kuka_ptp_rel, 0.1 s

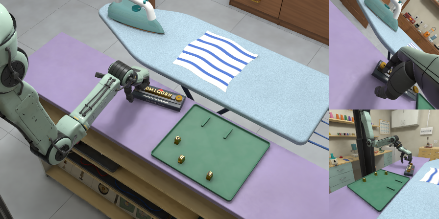R joints -25 4 98 9 -66 -15, 538 261 60, 1 0 -100, 79 62 1, 31, tips 19 19 149, 19 87 149, 8 52 90, -13 48 80. Torso joints 762. Camera 43 -875 1408, 31 57 -76, 87 -49 -1

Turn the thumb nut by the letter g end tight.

PTP_REL {A1 -0.72, A2 0.03, A3 -0.03, A4 -0.36, A5 0.14, A6 0.87}
GRIP(34.5)
SET_index({index_x -0.2, index_y 1.0, index_z 0.8})
